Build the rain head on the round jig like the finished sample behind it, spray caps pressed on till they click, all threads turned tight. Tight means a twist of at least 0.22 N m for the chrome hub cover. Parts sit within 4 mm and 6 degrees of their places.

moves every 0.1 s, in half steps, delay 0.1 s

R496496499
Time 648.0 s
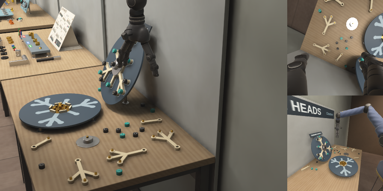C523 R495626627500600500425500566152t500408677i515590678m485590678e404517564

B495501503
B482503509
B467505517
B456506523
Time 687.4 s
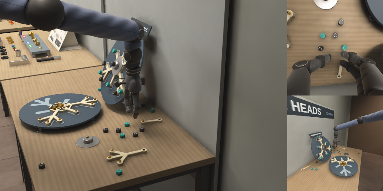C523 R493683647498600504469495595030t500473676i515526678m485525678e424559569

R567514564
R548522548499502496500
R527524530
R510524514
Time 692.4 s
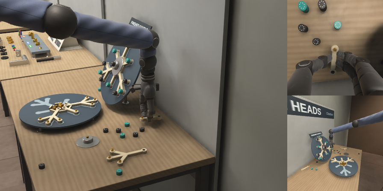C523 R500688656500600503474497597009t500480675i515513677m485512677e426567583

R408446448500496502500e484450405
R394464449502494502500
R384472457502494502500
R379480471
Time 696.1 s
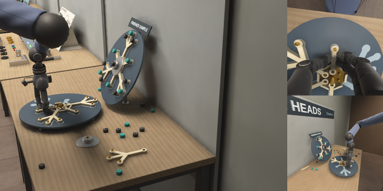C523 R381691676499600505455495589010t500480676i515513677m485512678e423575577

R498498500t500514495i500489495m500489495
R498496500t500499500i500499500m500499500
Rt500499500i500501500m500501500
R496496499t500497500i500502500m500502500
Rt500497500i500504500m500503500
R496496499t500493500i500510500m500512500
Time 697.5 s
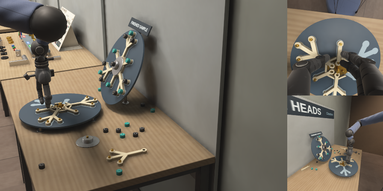C523 R390681668499600505455495589030t500473676i515525678m485526678e421563563

R594500423500502500500
R596500425
R596500423
R596498423
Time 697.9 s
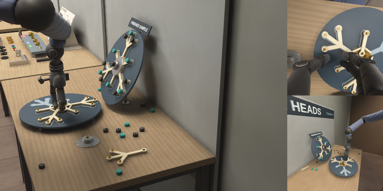C523 R411681652498600505456495590030t500473676i515525678m485526678e416550547

R592498422
R595500421498502498500
R594500423
R596498423
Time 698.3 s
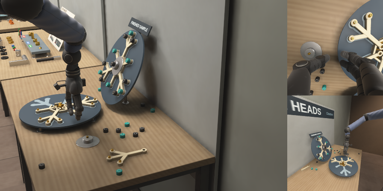C523 R431682635499600504457496590030t500473676i515525678m485526678e412541539

R597498421
R594498424
R594498423
R594498423500502498500
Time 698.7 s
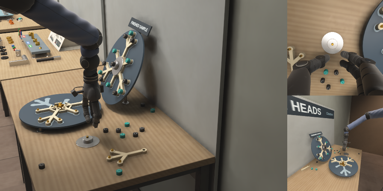C523 R452682618498600504457496590030t500473676i515525678m485526678e409536534

R594500423
R597500421498502498500
R594500423
R589500428
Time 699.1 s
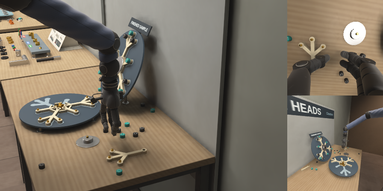C523 R473683602498600504458495591030t500473676i515525678m485526678e409536534

R575508439
R553518455
R529524475
R512524488
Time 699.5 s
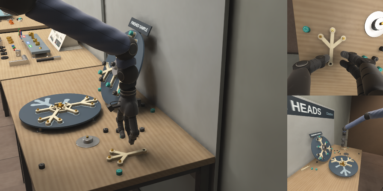C523 R488686590498600504458495591030t500473676i515525678m485525678e411540537

R501514496
R498504500
hold
hold
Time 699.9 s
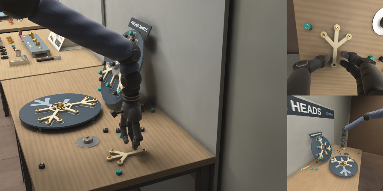C523 R489689589499600504458496591030t500473676i515525678m485526678e411541538

hold
R496514499500502500500
R496532501
R498540502498502500500
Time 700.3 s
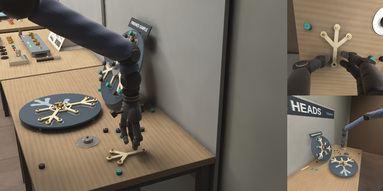C523 R489692589499600504459496591030t500473676i515525678m485526678e412543539

R498538500
R498532502e510524522
R496524499500500498500
R498510500
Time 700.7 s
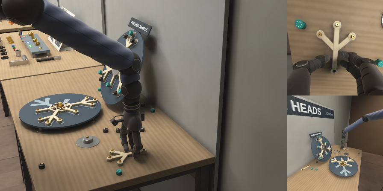C523 R489700589499600503459497591029t500474676i515525678m485526678e413547542

R496508501t500499501
hold
Rt500498501m500499500
Rt500503500i500496499m500495499
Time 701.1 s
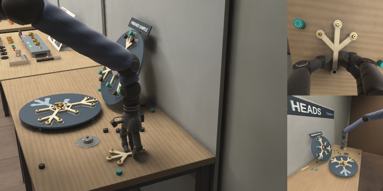C523 R489700589500600502459498591028t500474675i515525678m485526678e413547542

Rt500513496i500488496m500488496
Rt500523491i500481493m500481493
Rt500525489i500480493m500481493
Rt500520492m500484495
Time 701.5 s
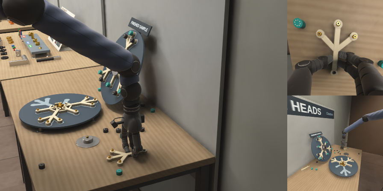C523 R489701588500600502459498591010t500483672i515516675m485516675e413547542

Ri500484495
Rm500484494
Rt500521491i500483494m500483494
Rm500483493
R496502501
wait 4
R495498503
R495478503
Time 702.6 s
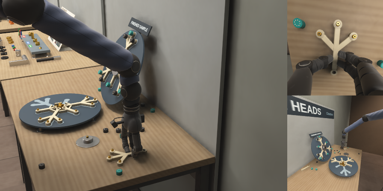C523 R489700589500600503459497591010t500483673i515516676m485516676e413547542

R491456504502502500500
R473438523500508500500
R450432547500514500500t500521490i500482492m500482493
R429452572500518500500
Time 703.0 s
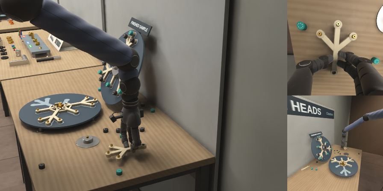C523 R486692593500600503463497593010t500484674i515516676m485516676e411541537

R416472586500522500500
R411486591500524502500
R413486591502524502500
R414486589502524502500
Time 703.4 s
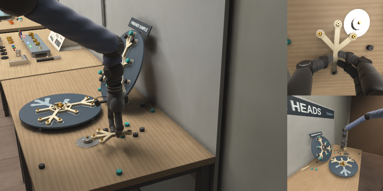C523 R467686613501600503480497598010t500484674i515516676m485516676e411540537

R412486589502524502500
R411484591502526502500
R409484590500526502500
R412486589500524500500
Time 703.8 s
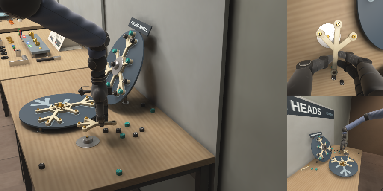C523 R451684629501600503497497600010t500484674i515516676m485516676e413544541

R411486591500524500500
R412488587500524502500
R408488588502524502500e522536553
R408488586500524500500
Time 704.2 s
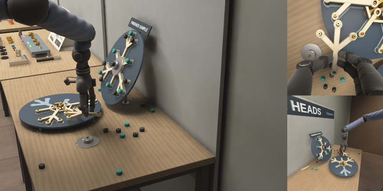C523 R433682649502600503514497599010t500484674i515516676m485516676e417552550

R408488586500524500500
R402492583500524502500
R405492581500524502500
R405494581500524500500
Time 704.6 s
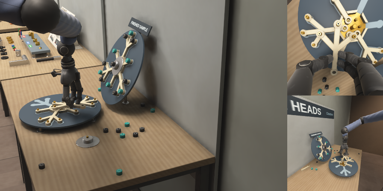C523 R411680669502600503534497594010t500484674i515516676m485516676e422562565

R405494581502524500500
R403494581502524500500e513550592
R406494577500524500500e513544600
R418500568500522500500e512528596
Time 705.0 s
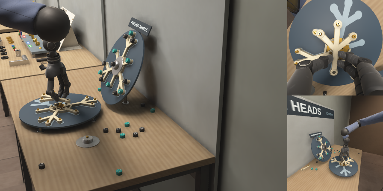C523 R392679686503600503550495586010t500484674i515516676m485516676e425574585

R437508551500516502500e511504580
R459516531500510502500e510488553
R479520514e507486528
R491512504e506482509
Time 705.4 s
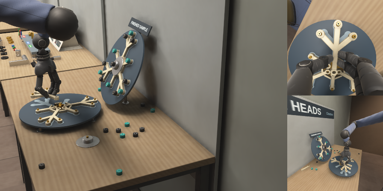C523 R383683694503600503557496582010t500484674i515516676m485516676e427573599

R496502499e504484501
Re501492496
hold
hold
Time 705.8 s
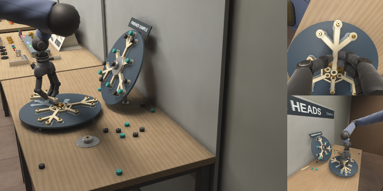C523 R382684694503600503557496582010t500484674i515516676m485516676e428572600

R500510498506500501500
R500522498509498504500
R501526496507498503500
R498522498506500501500
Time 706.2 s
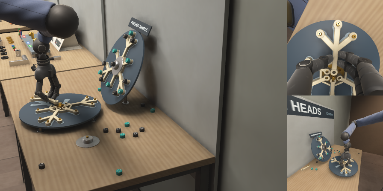C523 R383688694501600507556494582010t500484674i515516676m485516676e427573596

R496518499
R496514499
R498506502
R498500500
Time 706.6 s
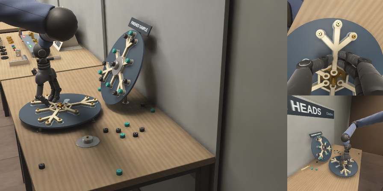C523 R383691694501600508557493582010t500484674i515516676m485516676e427574595

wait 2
Rt500511496i500490496m500491497
R496496499t500500499i500499500m500499500
Rt500498500i500501500m500501500
Rt500498500i500503500m500503500
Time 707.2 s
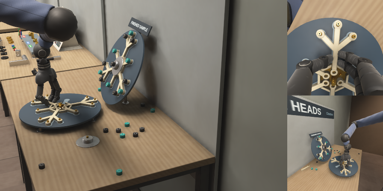C523 R383691694501600508557493582012t500482674i515517677m485516677e427574594

R498496500t500497500i500504500m500504500
hold
R498494500i500503500m500503500
R496488499t500497501i500503500m500504500
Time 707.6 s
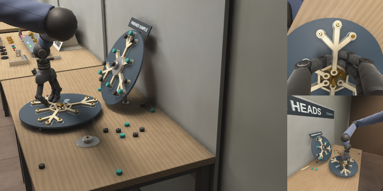C523 R383691694501600508557493582019t500479674i515521677m485520677e427574594

R498470502498498500500t500496502i500503501m500504501
R501452506498492500500t500496502i500503501
R512450525494468497500t500497502m500502501e510476531
R524462543489444494500t500498501e513480562
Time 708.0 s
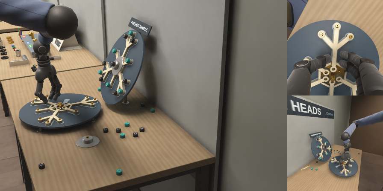C523 R384683696501600507548494588027t500475676i515524678m485524678e428570597

R535480560487426491500i500501500
R538494568485416491500t500499500m500501500
R538502566483412491500
R536500566484412489500
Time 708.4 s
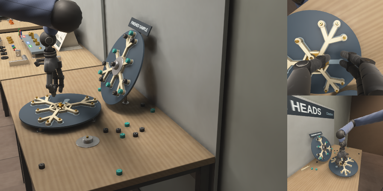C523 R392681707504600499500501600029t500473676i515525678m485525678e429570615

R536500566486412489500e495496589
R536500566486412489500e494490582
R538500564485412491500e494488574
R538500566485412491500
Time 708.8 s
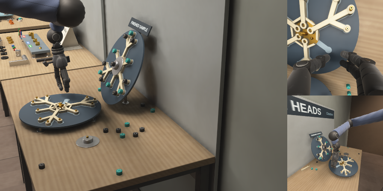C523 R401682721513599494439513579029t500473676i515525678m485525678e428568633

R538500566485412491500
R536500566483412491500
R538500564481412492500
R538500566479414494500e485486566
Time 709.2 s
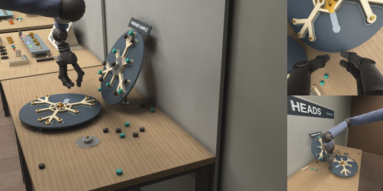C523 R410683735523597493406524524029t500473676i515525678m485525678e426566647

R538500564476416497500e482484572
R538500566472416497500e480482573
R536502566470416498500e475464589
R535500564467420500500e467430610
